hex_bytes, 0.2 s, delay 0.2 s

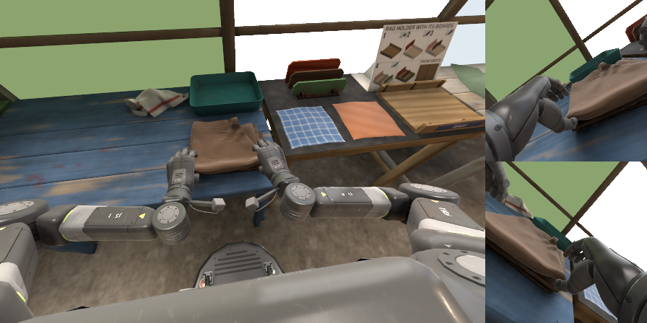R 60 467 327, -15 79 59, -26 -61 75, 54, tips 15 13 125, 21 81 125, 4 81 125, -13 82 122, -28 84 109. L -153 463 294, -2 78 62, 13 62 -77, 53, tips 15 -13 124, 21 -81 125, 4 -81 125, -12 -81 122, -28 -83 109. Base. Head -8 52. Camera 1335, 1 83 56, 100 -1 0

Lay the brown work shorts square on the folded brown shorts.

7E984E79B88C8148096738008008008008008008008008008008008008008008007F47A97A57737FF7F667D800800800800800800800800800800800800800800800800800800800800
